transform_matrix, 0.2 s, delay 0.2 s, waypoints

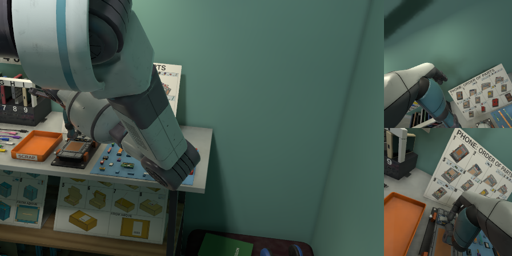R 644 -5 52, 0 0 -100, 95 -31 0, 0, tips 24 43 134, 27 73 136, 9 54 93. L 726 -4 509, 0 0 -100, -100 0 0, 119, tips 22 14 152, 30 -130 154, 6 -130 154. Camera -634 -375 707, 91 -1 -42, 2 -100 7
right matrix: 0.306 0.952 -0.001 0.644 0.952 -0.306 0.000 -0.005 0.000 -0.002 -1.000 0.052; gripper: 0.000; thumb: 0.024 0.043 0.134; index: 0.027 0.073 0.136; middle: 0.009 0.054 0.093
left matrix: -0.002 -1.000 -0.003 0.726 -1.000 0.002 -0.004 -0.004 0.004 0.003 -1.000 0.509; gripper: 0.119; thumb: 0.022 0.014 0.152; index: 0.030 -0.130 0.154; middle: 0.006 -0.130 0.154

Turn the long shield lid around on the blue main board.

right matrix: 0.127 0.992 -0.001 0.658 0.992 -0.127 -0.002 -0.008 -0.002 -0.001 -1.000 0.054; gripper: 0.001; thumb: 0.024 0.042 0.134; index: 0.027 0.074 0.136; middle: 0.009 0.054 0.092
left matrix: 0.000 -1.000 -0.001 0.726 -1.000 0.000 0.000 -0.004 0.000 0.001 -1.000 0.509
